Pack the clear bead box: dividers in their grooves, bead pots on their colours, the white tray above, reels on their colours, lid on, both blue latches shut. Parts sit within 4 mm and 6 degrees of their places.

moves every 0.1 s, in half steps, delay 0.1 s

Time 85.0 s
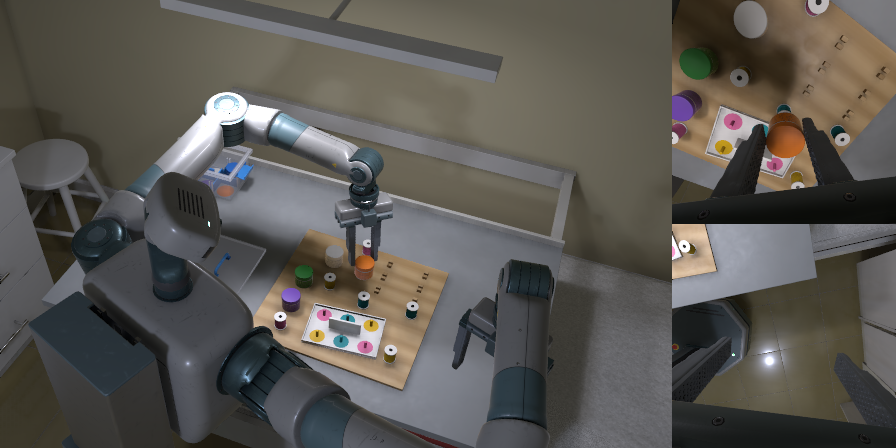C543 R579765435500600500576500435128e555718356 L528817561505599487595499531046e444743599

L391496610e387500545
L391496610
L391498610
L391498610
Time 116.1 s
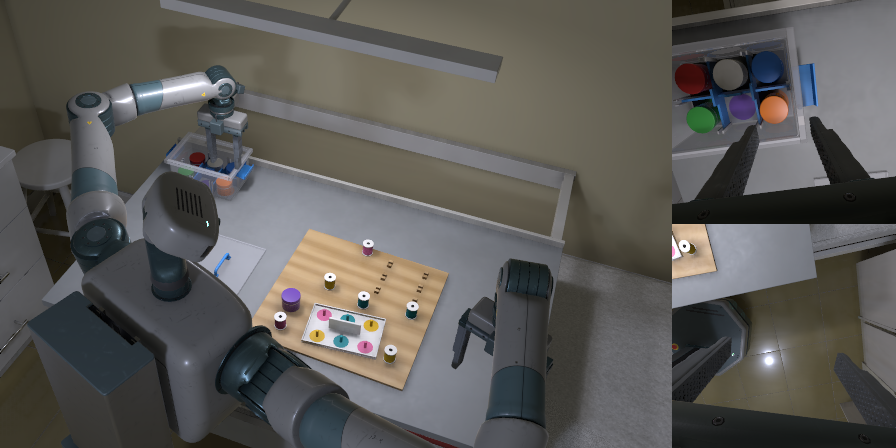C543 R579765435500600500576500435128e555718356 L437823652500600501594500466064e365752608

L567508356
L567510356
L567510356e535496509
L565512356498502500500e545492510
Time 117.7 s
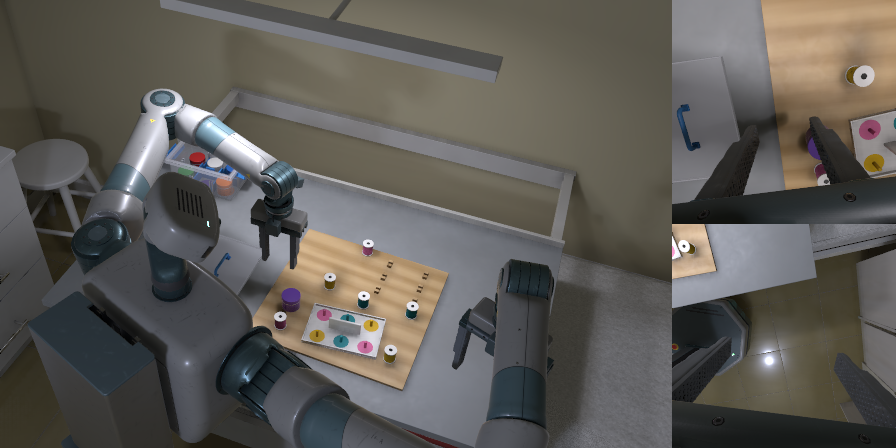C543 R579765435500600500576500435128e555718356 L480829564500600500594500465064e407751611

L537506412
L525504439
L513500465
hold
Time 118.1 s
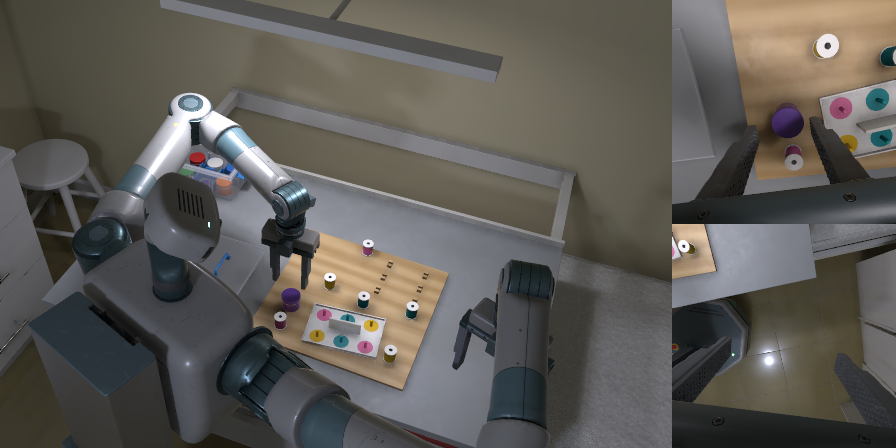C543 R579766435500600500576500435128e555718356 L486831551500600500594500465064e423751608

hold
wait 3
L496500499
L496500501
hold
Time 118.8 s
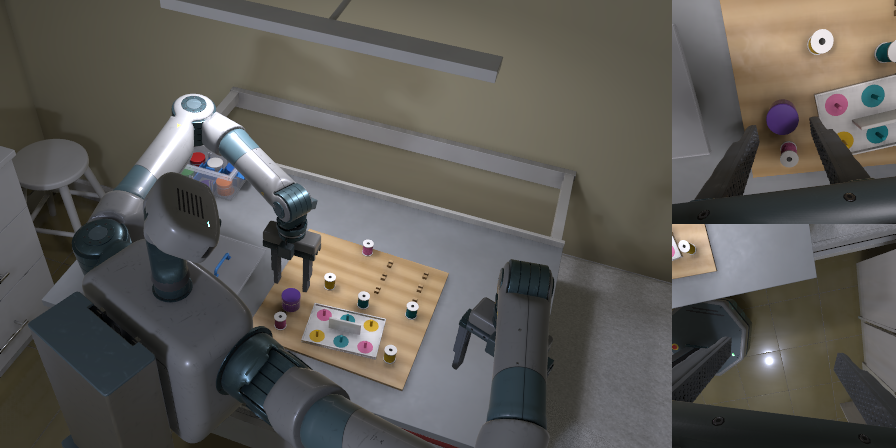C543 R579765435500600500576500435128e555718356 L487831550500600500594500465064e425751607

hold
hold
L496512499
L494528499
L494550501
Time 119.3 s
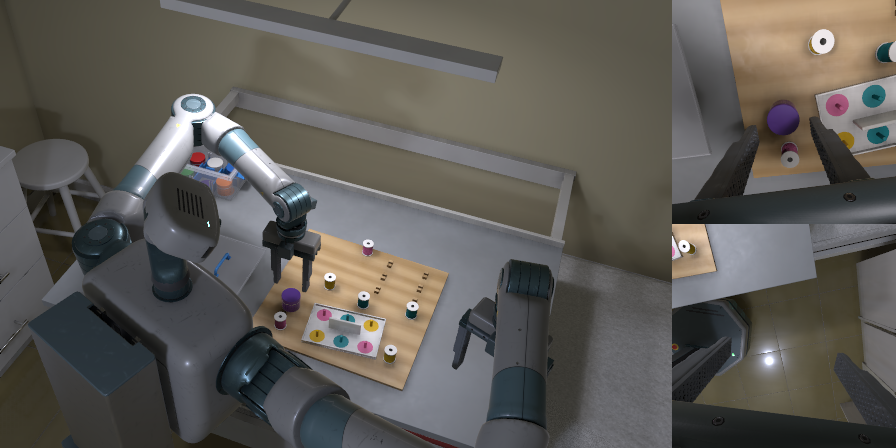C543 R579765435500600500576500435128e555718356 L487831550500600500594500465064e425752607

L496562501
L496558501
L498542500
L498524500
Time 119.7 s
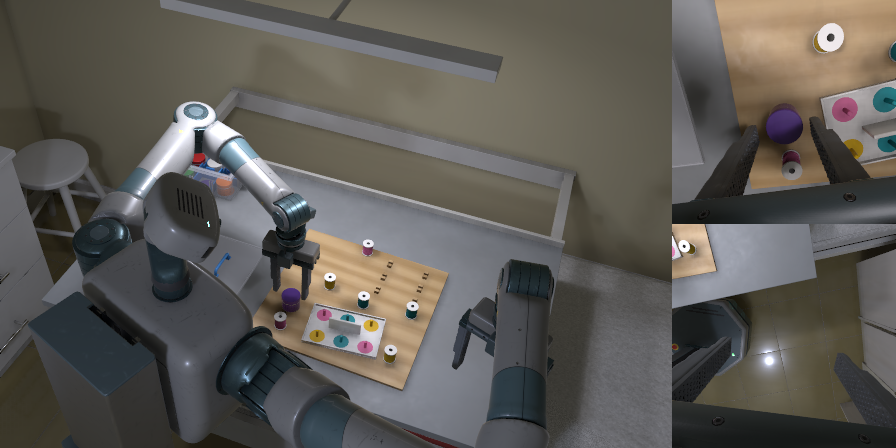C543 R579765435500600500576500435128e555718356 L486840550500600500594500465064e425758608

hold
hold
L496500499500500500493
hold
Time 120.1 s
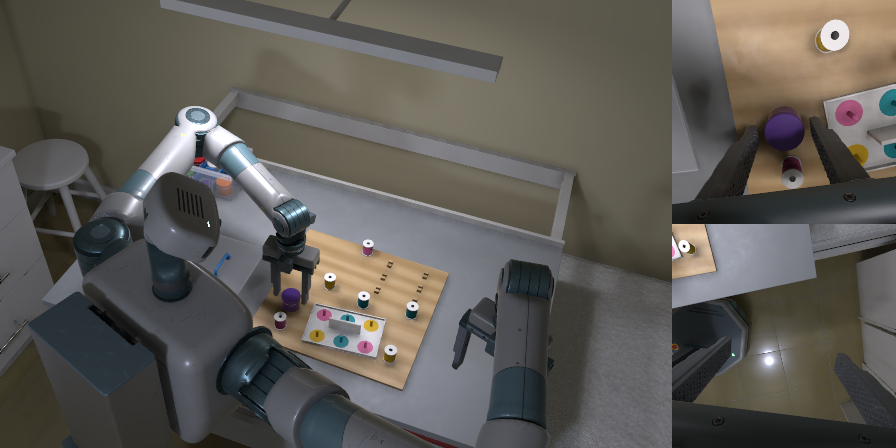C543 R579765435500600500576500435128e555718356 L486843550500600500594500465064e426760608

hold
hold
L498498500500500498488
hold
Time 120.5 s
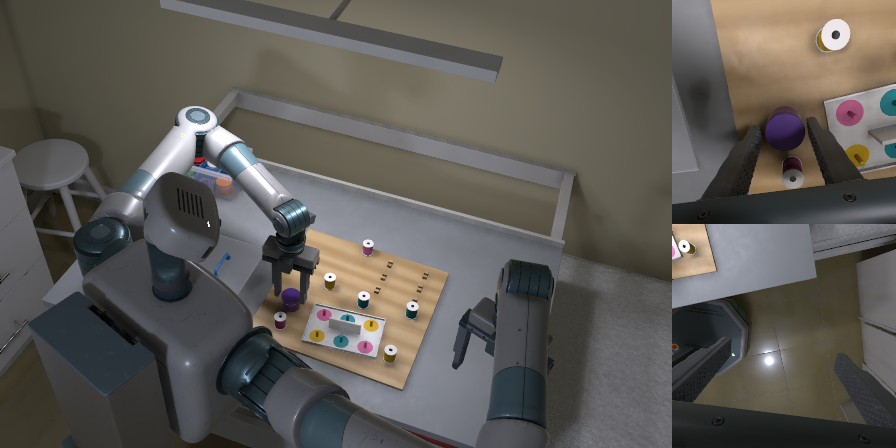C543 R579765435500600500576500435128e555718356 L486843550500600500594500465057e426760608

L498496500
L498484500
L496466501
L490434513e488450500
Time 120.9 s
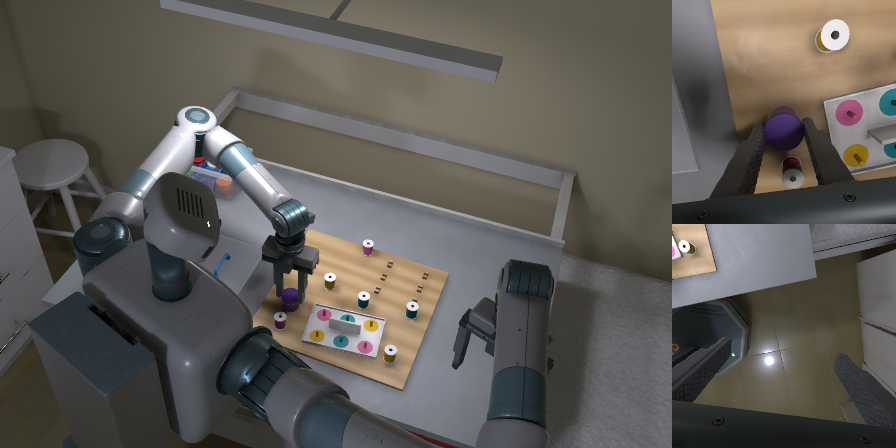C543 R579765435500600500576500435128e555718356 L486842550500600500594499465047e425760608

L482408528
L466398556
L450404580
L435422602
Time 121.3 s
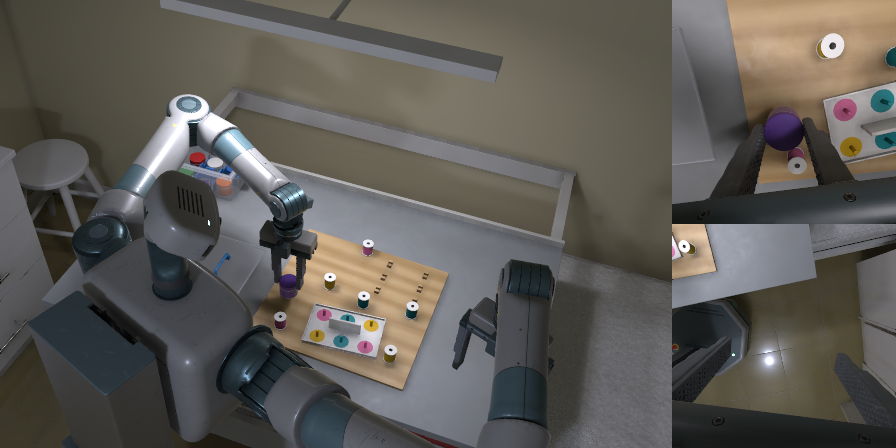C543 R579766435500600500576500435128e555718356 L484831554501600500594499465047e420751609

L427438615
L424456623
L423468628e369492500
L423478630
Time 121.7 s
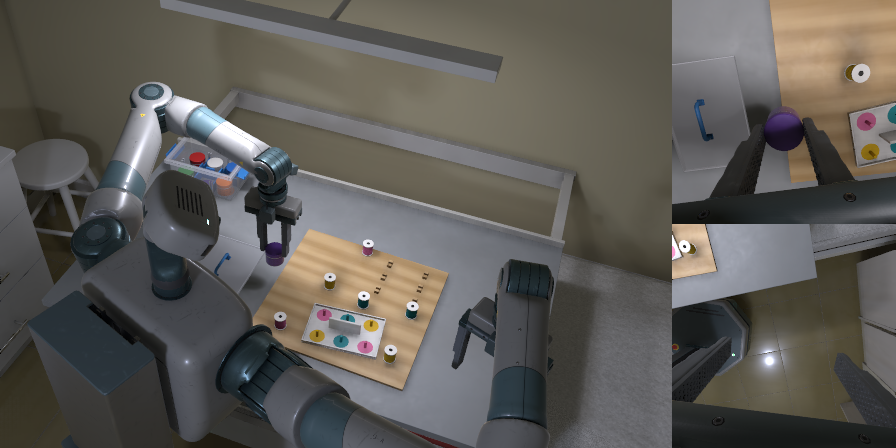C543 R579765435500600500576500435128e555718356 L474820570501600499594499465047e399746611

L421484630
L419490630
L419494632
L419498632
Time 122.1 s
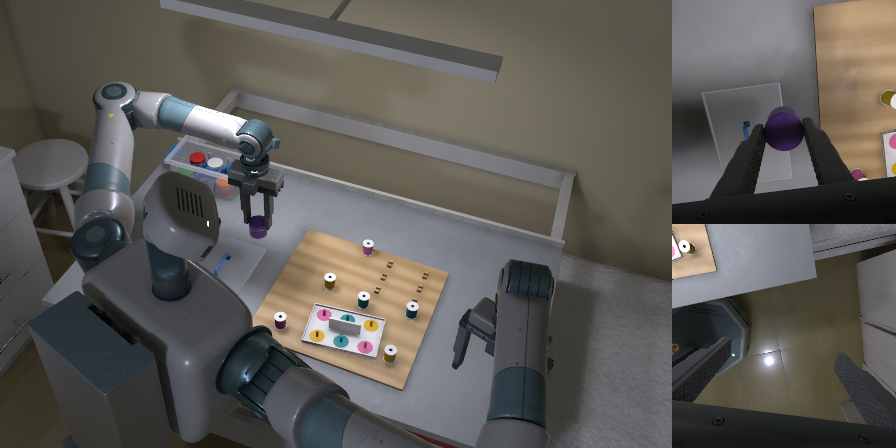C543 R579765435500600500576500435128e555718356 L462817591501600499594499465047e379747610

L421498632e420508481
L421498632
L421498632
L421498630
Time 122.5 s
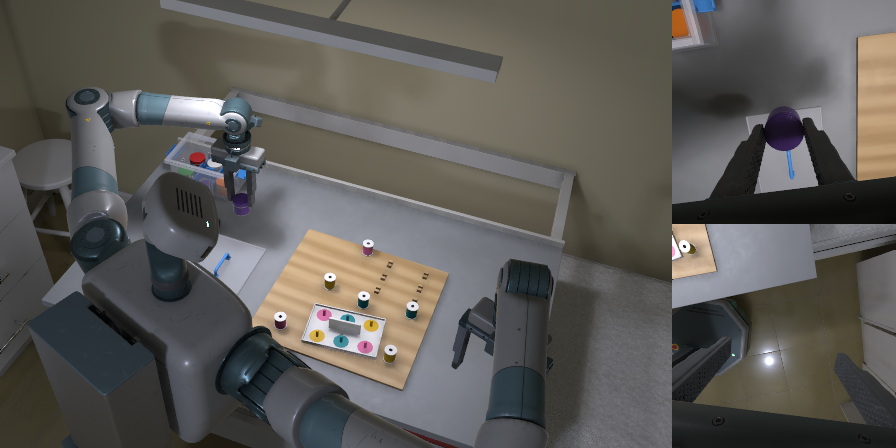C543 R579765435500600500576500435128e555718356 L450817612501600499594499465047e364749607

L421498632
L421498630
L419498630502498502500e481500493
L421498630
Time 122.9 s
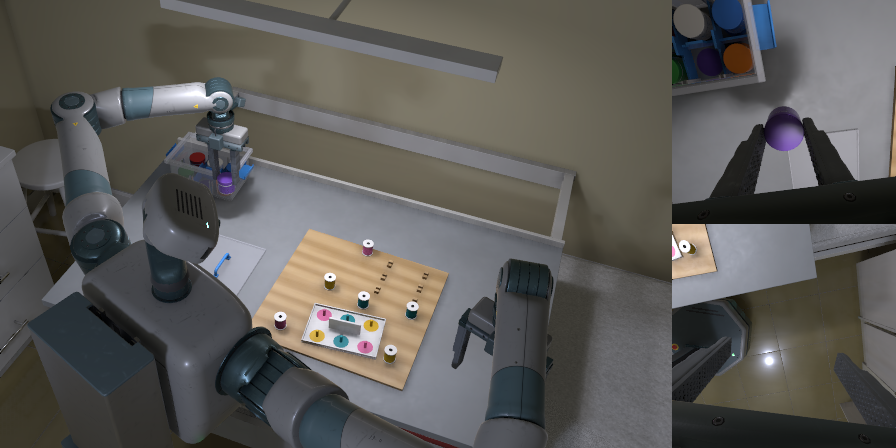C543 R579765435500600500576500435128e555718356 L437817633501600499594499465047e357751605

L423498628
L429498619
L436500606
L450498580
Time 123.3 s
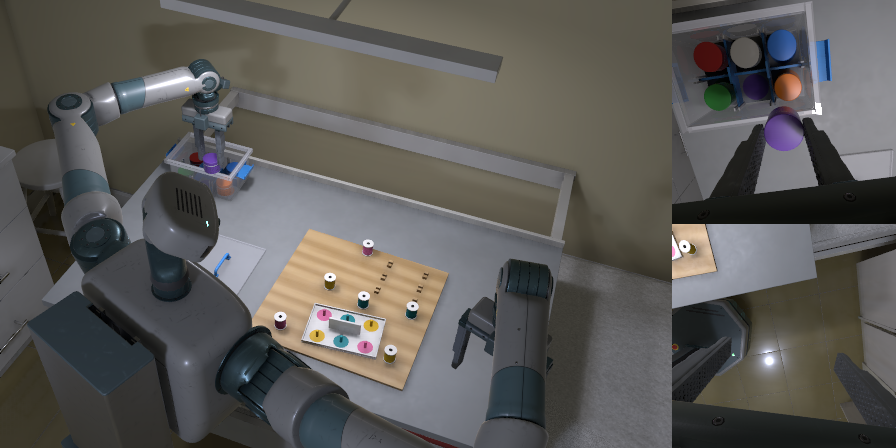C543 R579765435500600500576500435128e555718356 L425817653500600499594499466047e356751604

L466498556
L482496530
hold
L497498504
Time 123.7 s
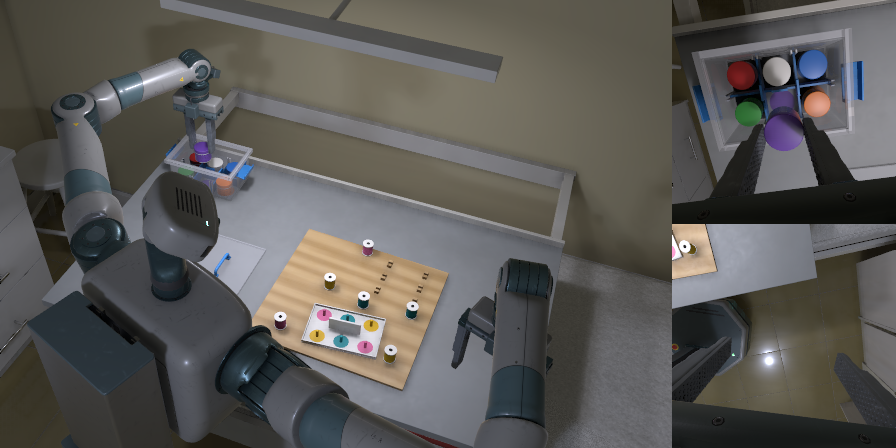C543 R579765436500600500576500435128e555718356 L419817664500600499594500466047e357752605

hold
hold
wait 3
L501496496
hold
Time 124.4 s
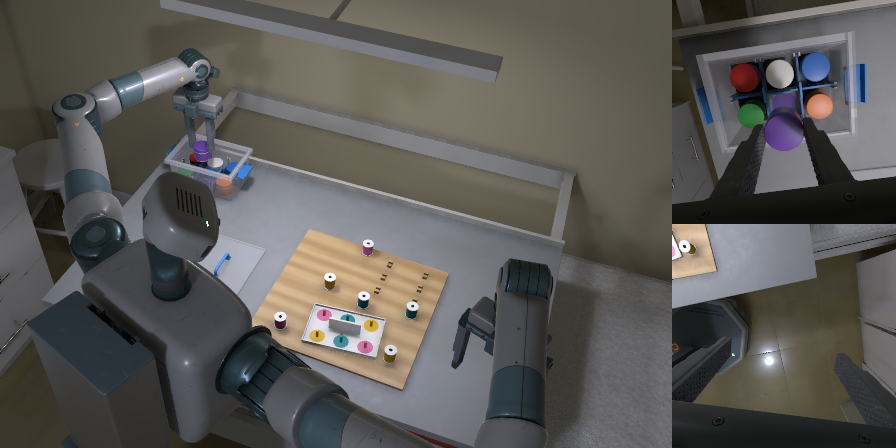C543 R579765436500600500576500435128e555718356 L418817665500600500594500466047e358752605

hold
hold
L500510498
L500526498
L500552498
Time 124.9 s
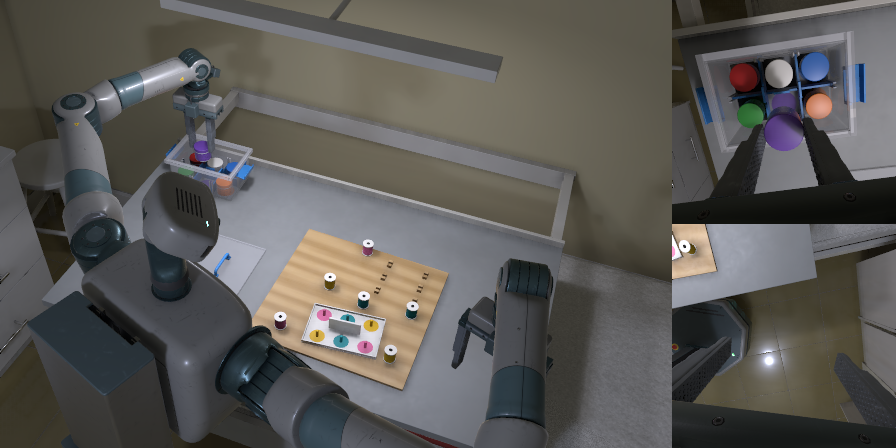C543 R579765435500600500576500435128e555718356 L419817665500600500594500466047e358752605

L500570498
L498582498502500498500
L498586498
L498578498e506522503
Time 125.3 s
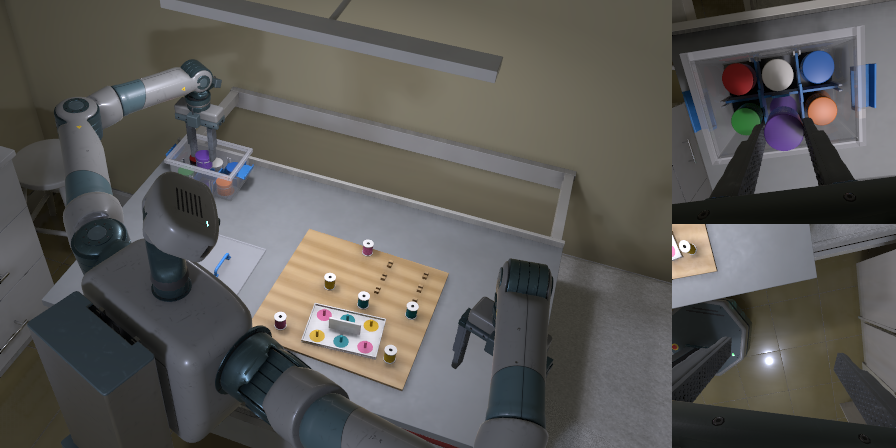C543 R579765436500600500576500435128e555718356 L419827665500600500594500466047e358755605

L498566498
L498554498
L498544498
L498536498
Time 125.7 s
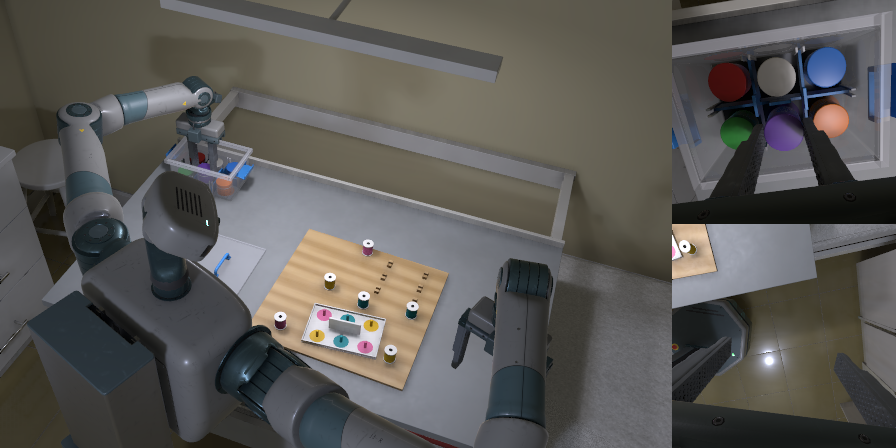C543 R579765436500600500576500435128e555718356 L419838664500600500594500466047e358759606

L498526498
L500516500
hold
hold
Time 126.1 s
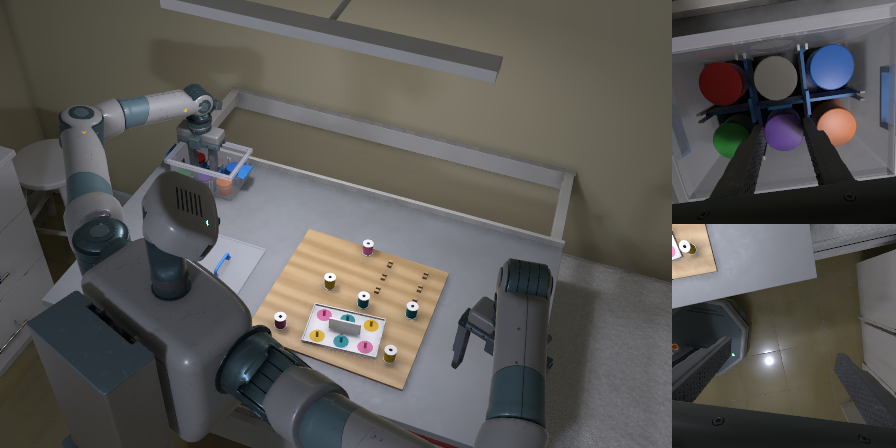C543 R579765436500600500576500435128e555718356 L419844664500600500594500466047e358761606

L498500498
hold
hold
L498500498500500500503
hold
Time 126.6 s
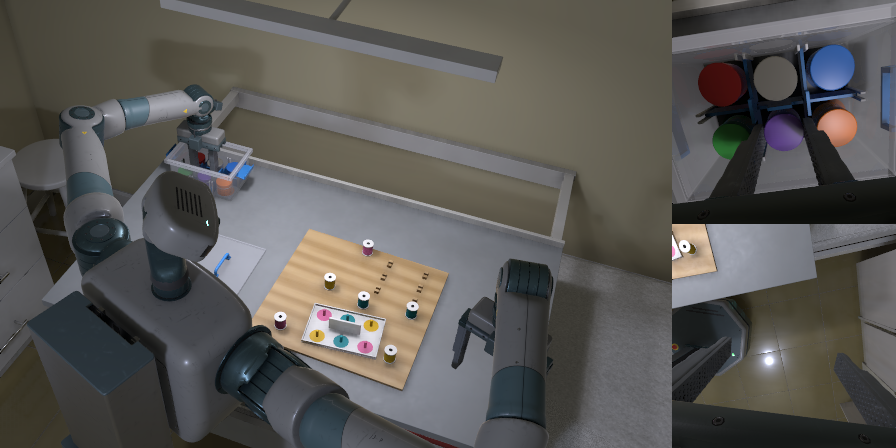C543 R579765435500600500576500435128e555718356 L419844665500600501594500466048e358761606

L498496498
L498484498
L498464498
L498432498
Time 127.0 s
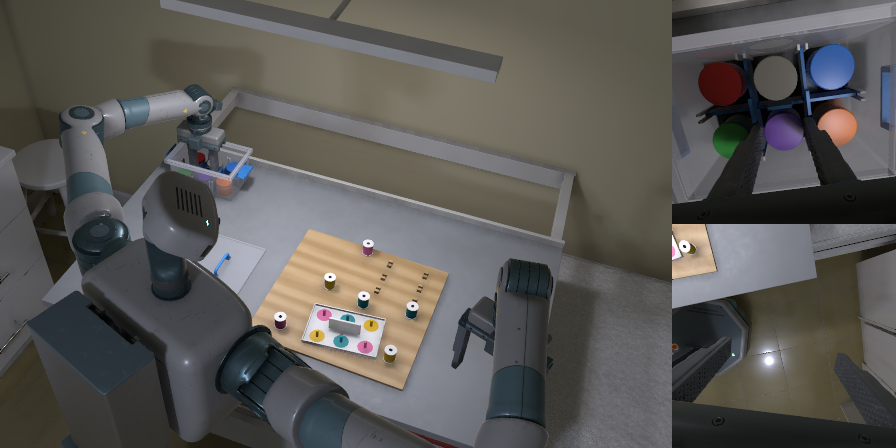C543 R579765436500600500576500435128e555718356 L419843664500600501594500466050e358761606

L499402496
L497388490
L494392483
L491418477
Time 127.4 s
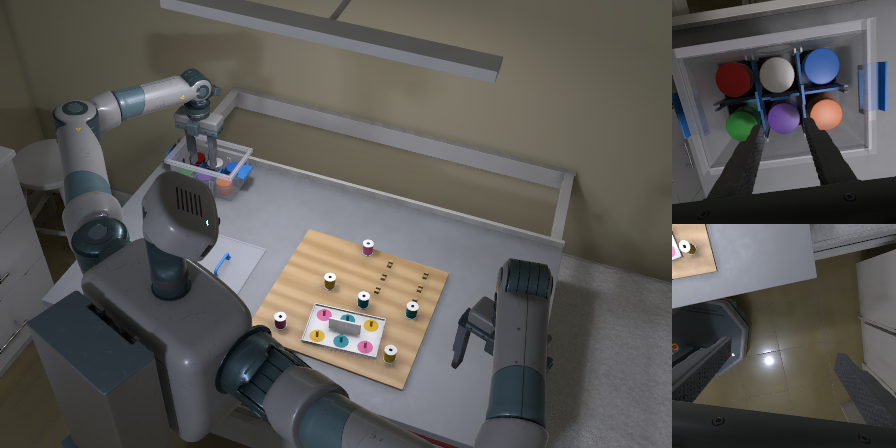C543 R579765435500600500576500435128e555718356 L419829664501600501594500466050e356757605

L489446476
L491472480
hold
hold
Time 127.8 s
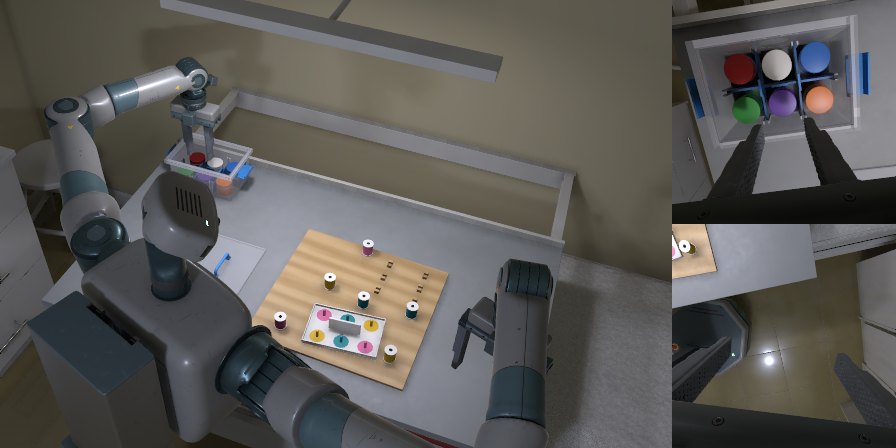C543 R579765435500600500576500435128e555718356 L417821661501600501594500466050e353754604

hold
hold
L495500509500500500460
L491502523500500500460
L486508544500500500460
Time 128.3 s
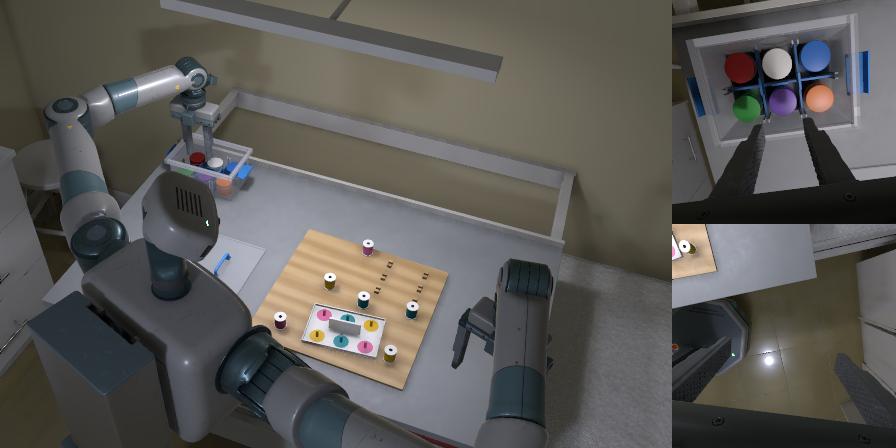C543 R579765435500600500576500435128e555718356 L417820661500600501594500466032e353753603

L483514562500500500483
L479518576
L477520579500500500500e558500520
L477524579e564504521
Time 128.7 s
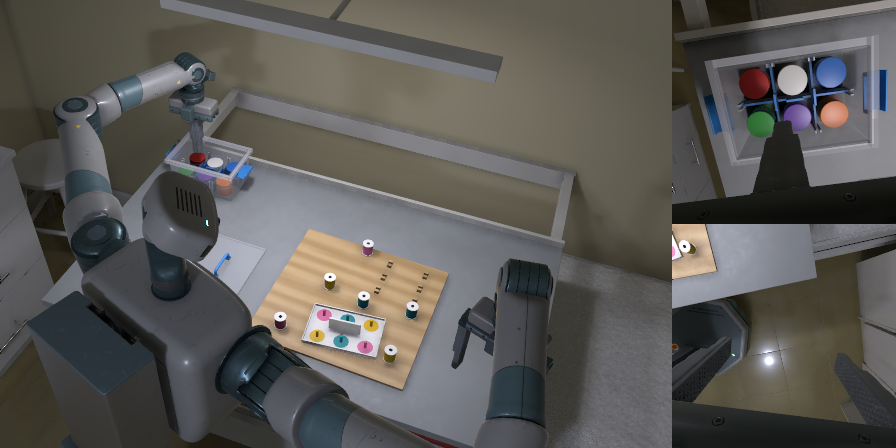C543 R579765436500600500576500435128e555718356 L414823671500600500594499466000e358754605

L477530576
L481538564
L485550548
L490560529
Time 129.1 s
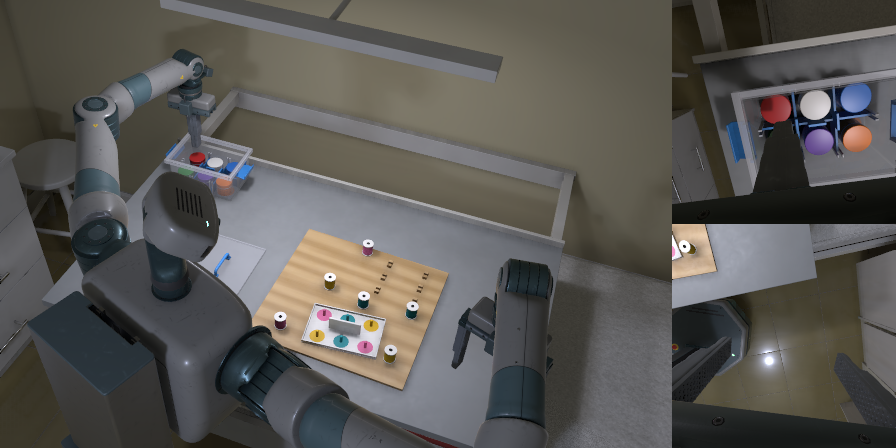C543 R579765436500600500576500435128e555718356 L411828682501600499594499466000e367756608

L494564513
L497556504
L498544500
L498530500
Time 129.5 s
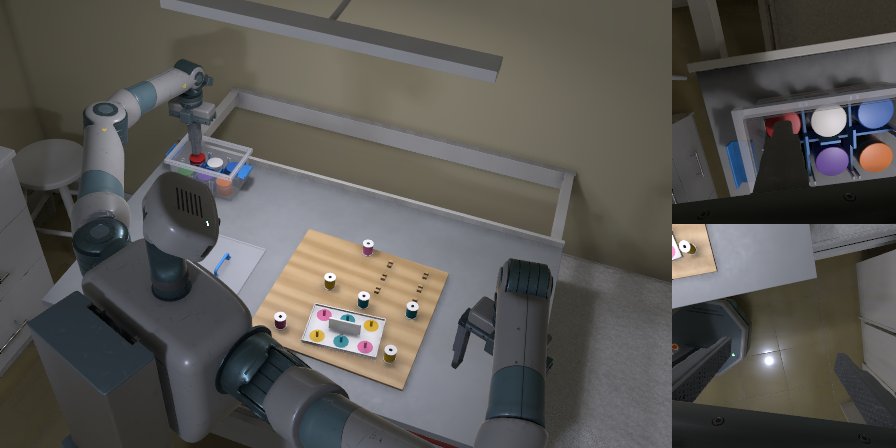C543 R579765436500600500576500435128e555718356 L410838685500600500594499466000e372760610

L498522498
hold
hold
L496500497
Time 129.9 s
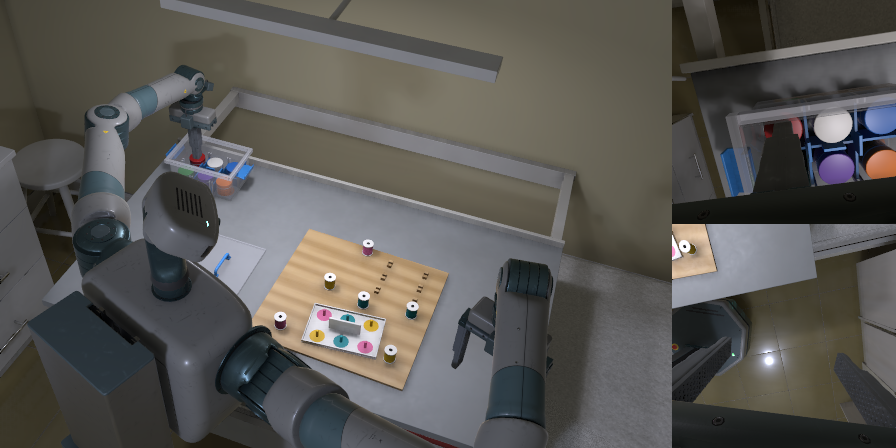C543 R579765435500600500576500435128e555718356 L410841685500600500594500466000e372762610

hold
L494500497
L492500497
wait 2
L496492497
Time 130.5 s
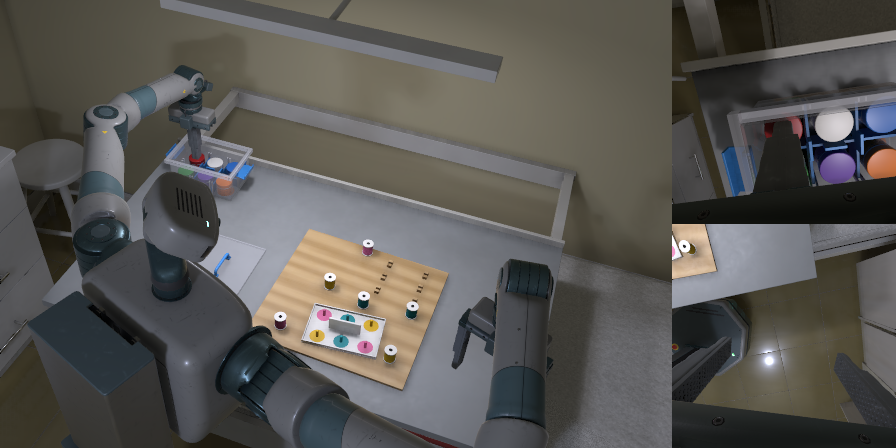C543 R579765435500600500576500435128e555718356 L410841685500600500594500466000e371762609

L497482495
L493478481
L487478464
L480484445
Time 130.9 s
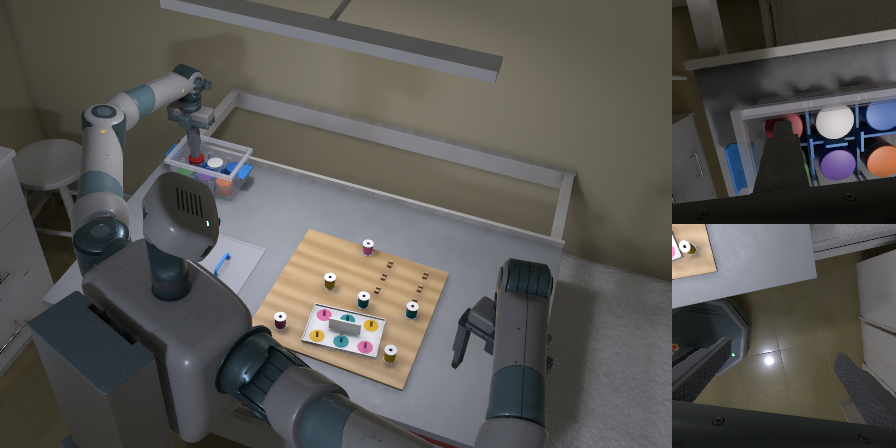C543 R579765436500600500576500435128e555718356 L409840684500600500594500466000e370761609

L475490434
L475496432
L478498438
L484498453
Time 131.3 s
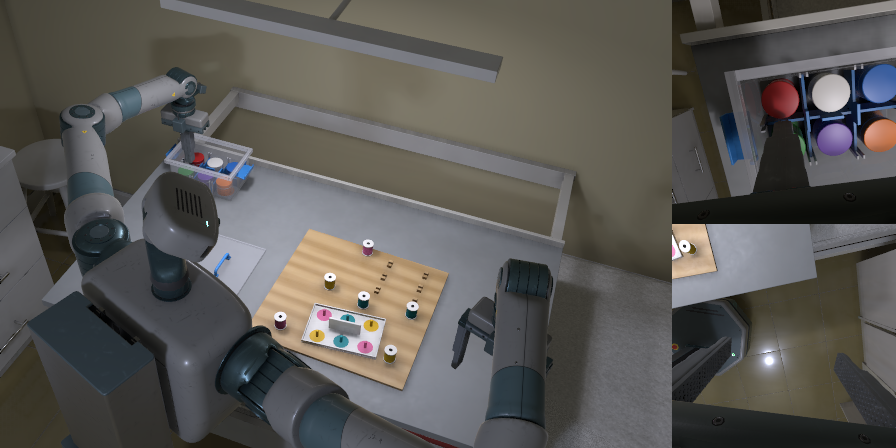C543 R579765435500600500576500435128e555718356 L406838675500600501594500466000e357760605

L489498466
hold
hold
hold
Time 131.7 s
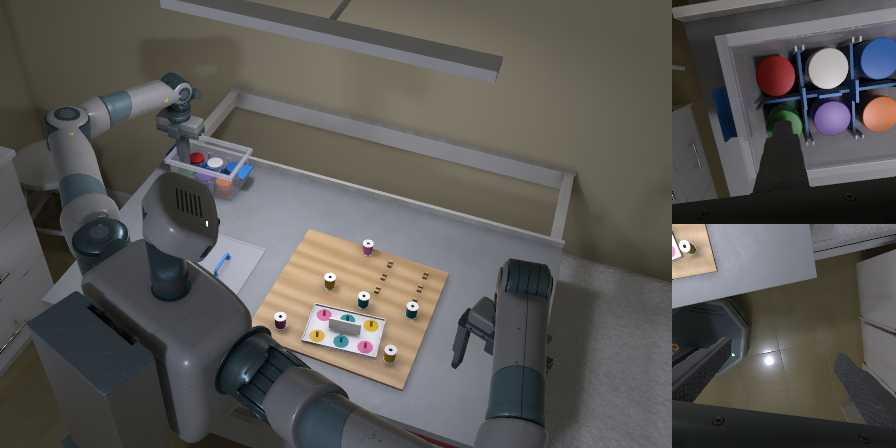C543 R579765435500600500576500435128e555718356 L404838669500600500594500466000e351760603

hold
L498504498
L498512498
L498518498
L500518498
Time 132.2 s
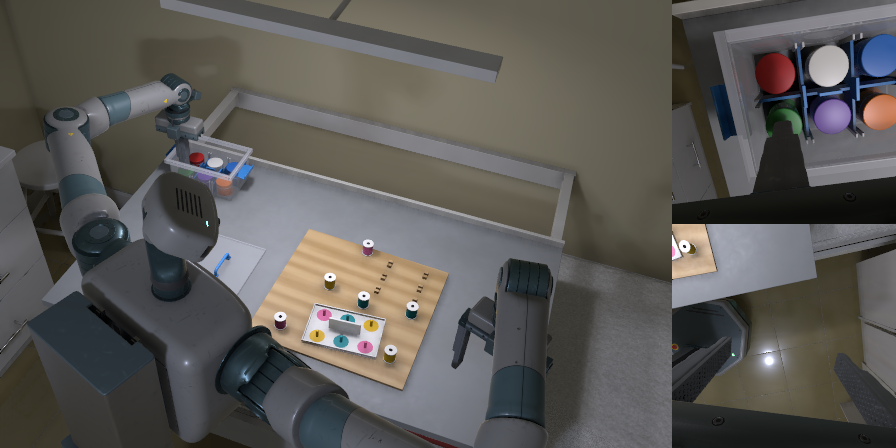C543 R579765436500600500576500435128e555718356 L404839669500600500594500466000e351760603

L500512498
hold
L498500500
L500500502
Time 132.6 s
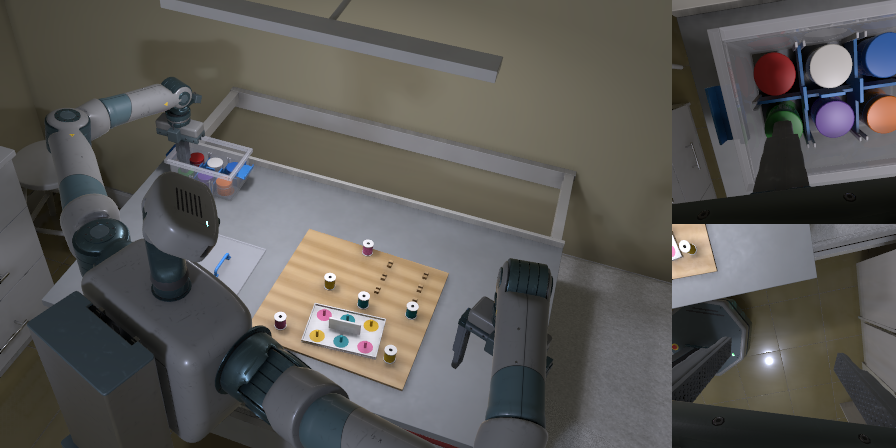C543 R579765435500600500576500435128e555718356 L404841669500600500594500466000e351761603

hold
L499500504
hold
L500498502
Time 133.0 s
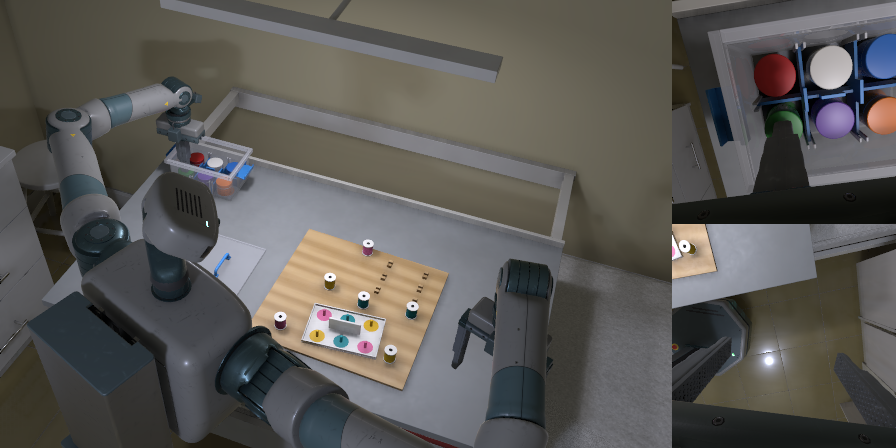C543 R579765435500600500576500435128e555718356 L404841669500600500594500466000e352761603

L500490500
L505480497
L522476489
L541480480
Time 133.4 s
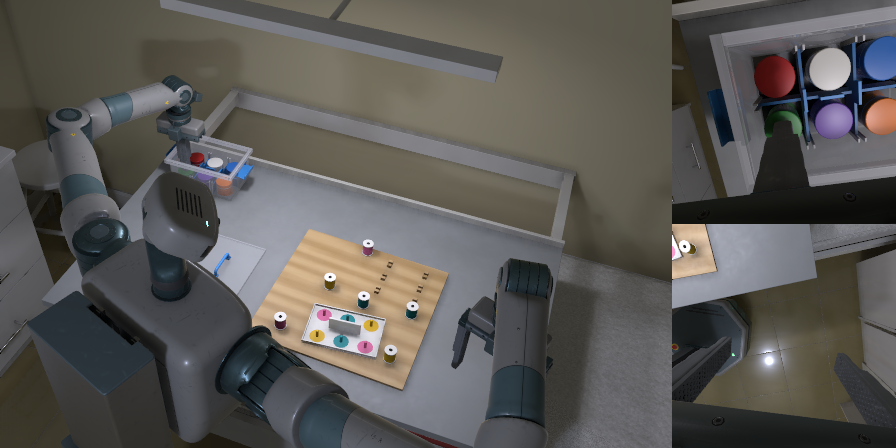C543 R579765436500600500576500435128e555718356 L404840670500600500594500466000e352761603

L562488473e528492514
L575492468e534492515
L579496467e538494516
L582496465e544498516
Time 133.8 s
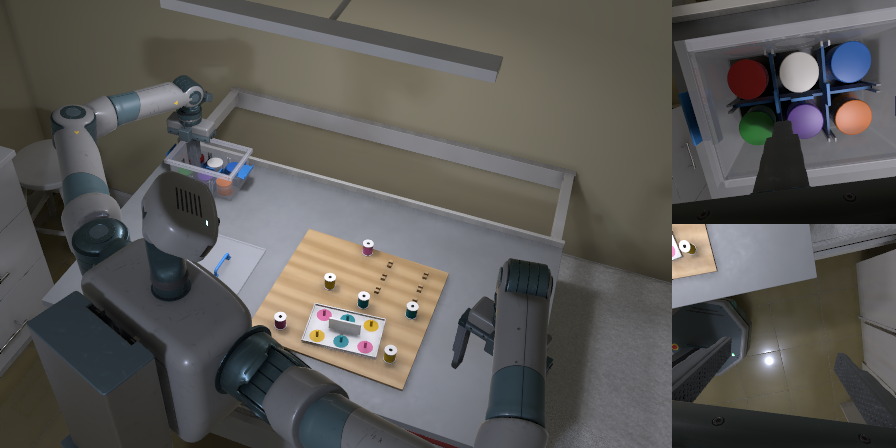C543 R579765435500600500576500435128e555718356 L414838666500600500594500466000e354759604

L582498465e544500516
L582498465e546498515
L571504470
L558510474
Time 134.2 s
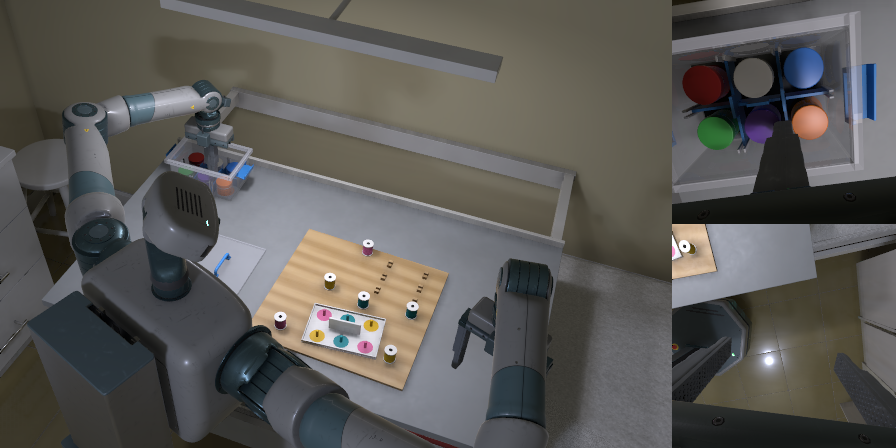C543 R579765435500600500576500435128e555718356 L427838661500600500594500466000e361759607

L535516483
L518520488
hold
hold
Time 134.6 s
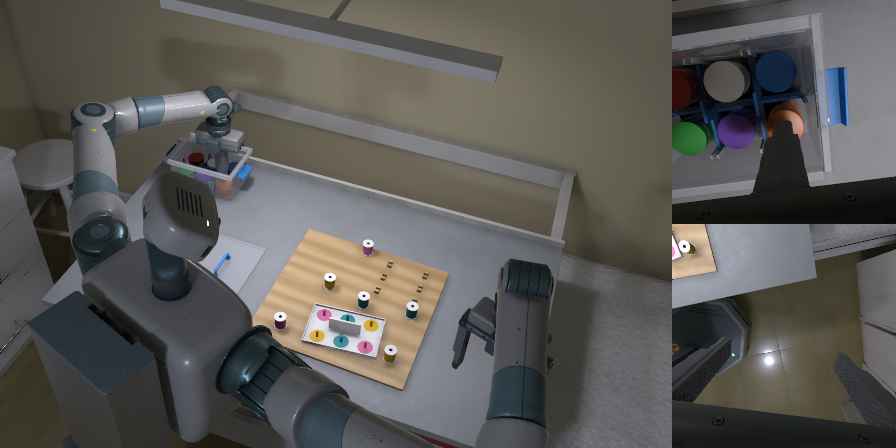C543 R579765435500600500576500435128e555718356 L433841658500600500594500466000e365760608

L500502500
L502500502
L504500503
L504500503
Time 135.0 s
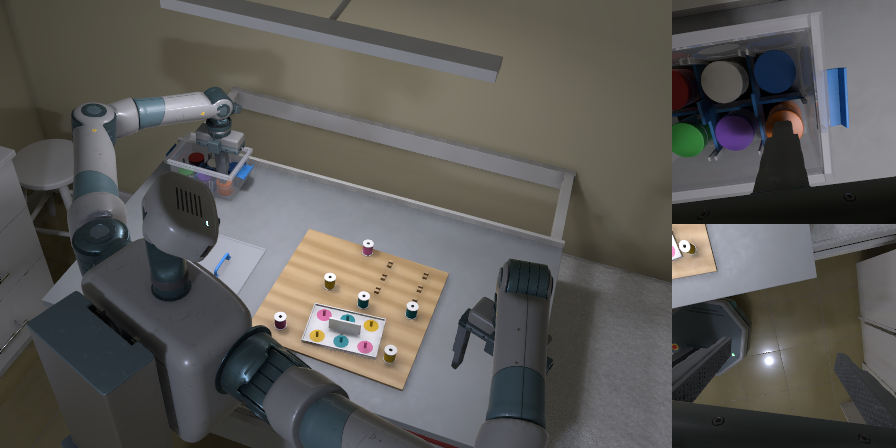C543 R579765435500600500576500435128e555718356 L433841658500600500594500466000e365760608

hold
L502498500
L500490502
L501480506
L507476523
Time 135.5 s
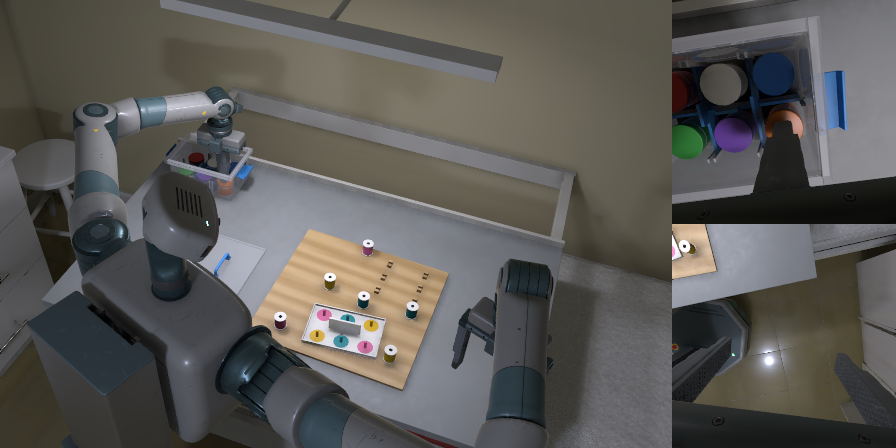C543 R579765435500600500576500435128e555718356 L434841659500600500594500466000e366760608

L512480542
L520486561
L522494572
L523504568
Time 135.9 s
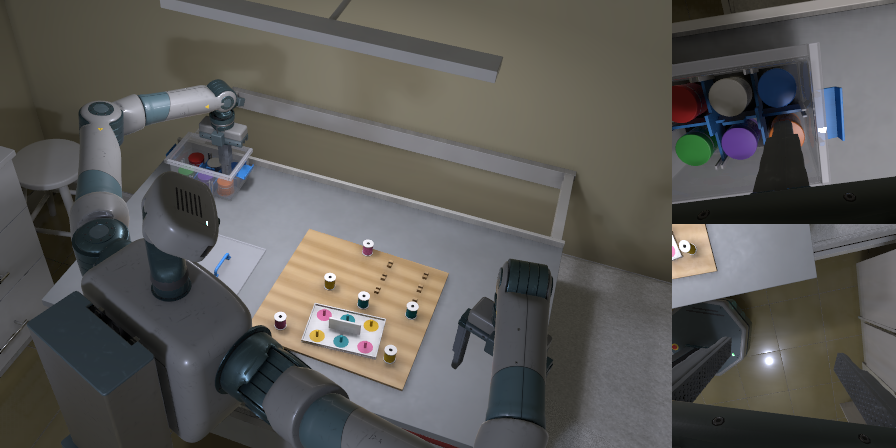C543 R579765435500600500576500435128e555718356 L435838664500600500594499466000e371759609

L516512555
L509518536
L503518519
hold
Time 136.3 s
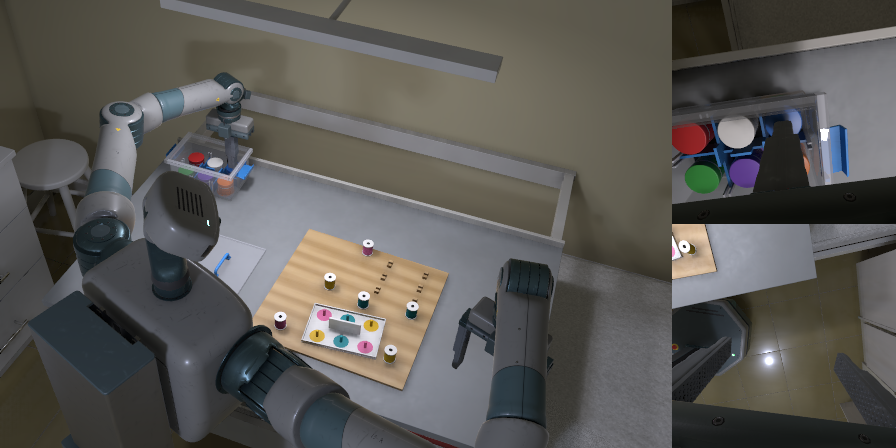C543 R579765436500600500576500435128e555718356 L438840674500600499594499466000e381761611

hold
L500502498
L501500496
L501500494
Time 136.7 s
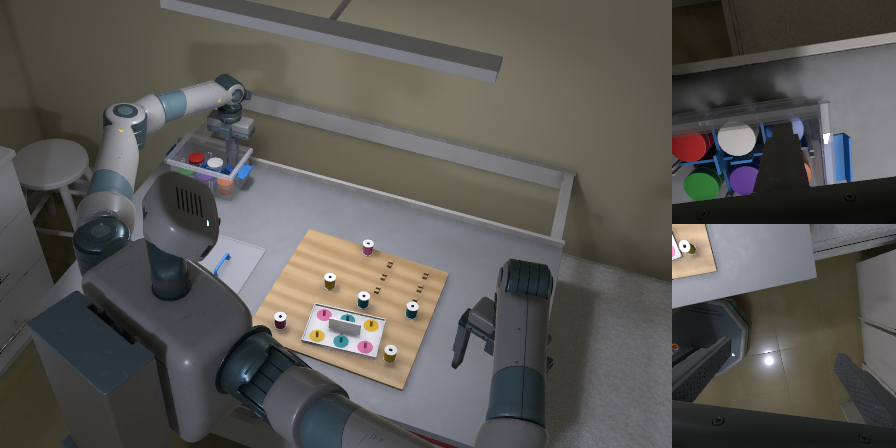C543 R579765435500600500576500435128e555718356 L439841675500600500594500466000e382762611

L501500494
L501500494
L501498496
L500488498
